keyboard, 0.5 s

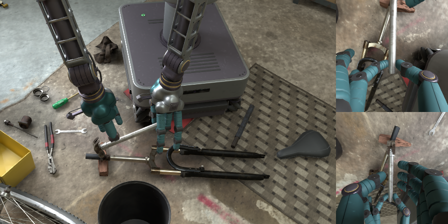R -141 1174 890, 22 97 9, -37 0 93, 35, tips 0 -34 231, 37 29 234, 0 30 234, -37 30 234. L 40 1209 953, -15 99 -6, -37 0 93, 14, tips 0 23 231, 37 -125 232, 0 -19 234, -37 -124 232. Camera 1402, 5 76 65, 100 -7 0

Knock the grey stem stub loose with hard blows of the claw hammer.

R> d10 f39 w1 x2 thumb 0 3 -1 index 0 -2 0 middle 0 -1 0 ring 0 0 -1 L> x13
